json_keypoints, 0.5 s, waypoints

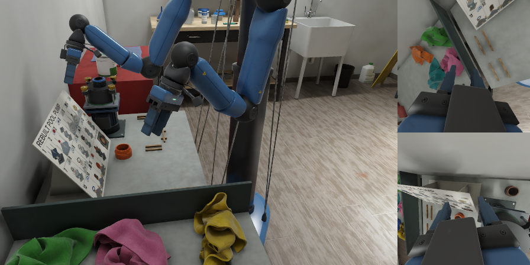R 540 -381 298, 43 17 -88, -22 -93 -29, 66. L 498 174 304, 49 -5 -87, -84 -28 -46, 38. Base. Camera 866 817 724, -56 -66 -50, -77 64 1
{"right": {"points": [487.8, -401.3, 404.5, 549.2, -340.6, 310.8, 530.3, -420.6, 285.9]}, "left": {"points": [438.4, 179.8, 408.0, 473.5, 165.9, 290.5, 521.9, 181.9, 317.1]}, "base": [0.0, 0.0, 0.000]}

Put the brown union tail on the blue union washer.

{"right": {"points": [454.5, -544.4, 371.3, 490.5, -478.7, 268.2, 512.5, -561.2, 259.1]}, "left": {"points": [438.6, 179.9, 407.7, 473.6, 166.0, 290.2, 522.1, 182.0, 316.8]}}
